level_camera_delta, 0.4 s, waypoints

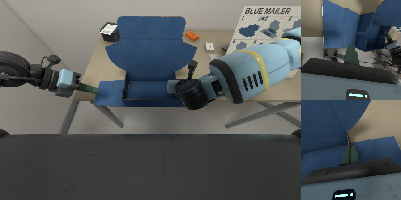R 124 391 312, -1 65 76, 100 0 1, 2. L -229 346 229, 58 78 21, 81 -58 -9, 0. Base. Head 0 62. Camera 446, 0 88 47, 100 0 0

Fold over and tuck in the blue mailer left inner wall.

R504515504502501499498 L425547484491503490500 B500500500 E500500
